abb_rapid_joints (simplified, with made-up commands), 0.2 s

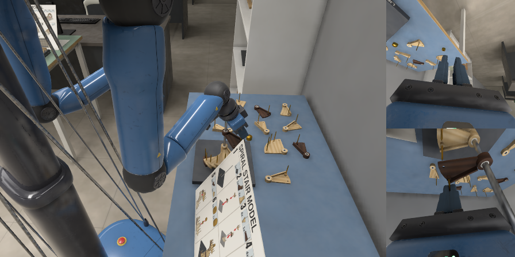R joints -1 -14 118 -16 -79 33, 441 -269 938, 42 -27 -87, 53 85 0, 3. L joints -10 -13 116 1 -71 -1, 464 148 934, 52 -10 -85, 18 98 0, 16. Torso joints 786. Base. Camera -225 -547 1544, 62 46 -64, 59 -81 -2
T_ROB_R: MoveAbsJ [-1.2,-13.7,118.1,-16.2,-79.1,32.8], v10, fine, tool0;
T_ROB_R: g_MoveTo 2.9;
T_ROB_L: MoveAbsJ [-9.7,-13.0,116.1,0.6,-71.4,-0.6], v10, fine, tool0;
T_ROB_L: g_MoveTo 15.9;
Set_torso [785.5];
Set_base [0.0,0.0,0.0];

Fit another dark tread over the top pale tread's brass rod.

T_ROB_R: MoveAbsJ [-1.8,-14.0,117.3,-17.2,-78.2,34.1], v20, fine, tool0;
T_ROB_R: g_MoveTo 0.0;
Set_base [0.1,0.0,0.0];
